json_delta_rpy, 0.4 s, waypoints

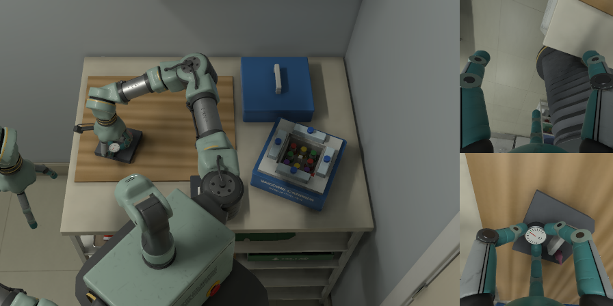R 516 -266 872, 0 0 -100, 34 -94 0, 30, tips 0 -24 146, 19 11 146, -19 11 146. L 449 56 1085, 0 0 -100, 0 -100 0, 142, tips 0 82 147, 71 -41 147, -71 -41 147. Base. Camera -339 267 2362, 32 -43 -84, -76 -65 4

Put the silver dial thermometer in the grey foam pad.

{"right": {"position": {"x": 1.1, "y": -0.2, "z": 6.7}, "rotation": {"roll": 0.0, "pitch": 0.1, "yaw": -1.7}, "grip": 0.25, "thumb": {"thumb_x": 0.0, "thumb_y": -4.2, "thumb_z": 0.5}, "index": {"index_x": 3.3, "index_y": 2.0, "index_z": 0.4}, "middle": {"middle_x": -3.5, "middle_y": 2.0, "middle_z": 0.4}}, "left": {"position": {"x": 0.1, "y": 0.1, "z": 0.0}}, "base": {"forward": -0.2, "left": -0.1, "turn_left": 0.0}}
